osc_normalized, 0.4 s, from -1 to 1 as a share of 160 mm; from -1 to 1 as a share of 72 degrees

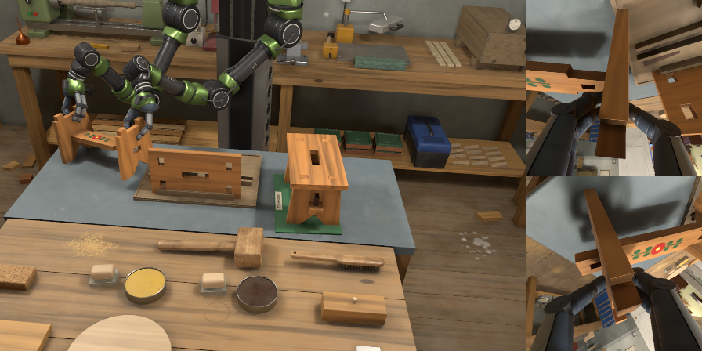R 624 -419 1019, 59 25 -76, 9 92 37, 12, tips 0 -17 144, 12 11 146, -12 13 146. L 679 -137 1034, 57 -7 -82, 22 97 6, 11, tips 0 14 144, 12 -14 147, -12 -14 146. Base. Camera 1951 661 1882, -80 -21 -57, -28 96 4

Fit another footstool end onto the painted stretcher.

[0.000, 0.000, 0.000, 0.000, 0.000, 0.000, 0.99, 0.000, 0.000, 0.000, 0.000, 0.000, 0.000, 0.000, 0.000, 0.000, -0.016, -0.066, -0.006, 0.000, 0.000, 0.000, 1.00, 0.000, 0.000, 0.000, 0.000, 0.000, 0.000, 0.000, 0.000, 0.000, 0.000, 0.000, 0.000]
